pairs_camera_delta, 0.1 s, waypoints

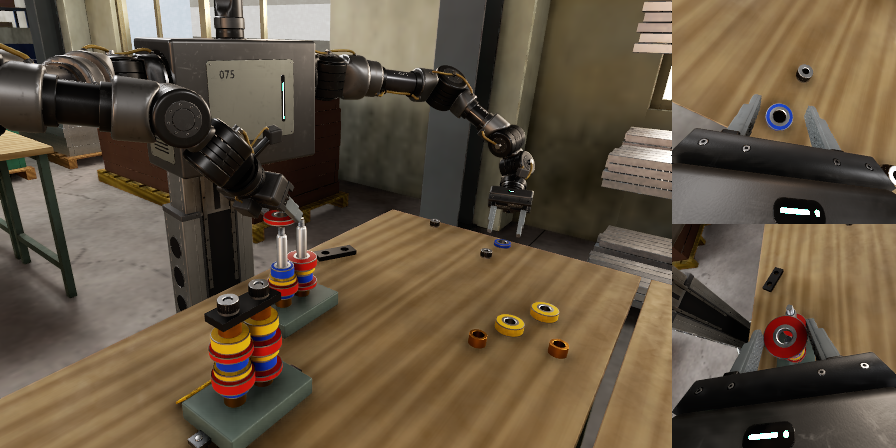R -101 -22 839, 32 38 87, 89 19 -41, 59. L 451 15 1248, -31 87 -39, -92 -17 36, 62. Base. Camera 518, 2 -93 -37

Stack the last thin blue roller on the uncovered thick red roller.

R: position x=+0 y=+29 z=+12 rotation rx=-0.2 ry=+0.3 rz=+0.0 grip=-10 | L: position x=+0 y=+22 z=+9 rotation rx=+0.2 ry=+0.5 rz=-0.1 | base forward=+0 left=+0 turn_left=+0.0
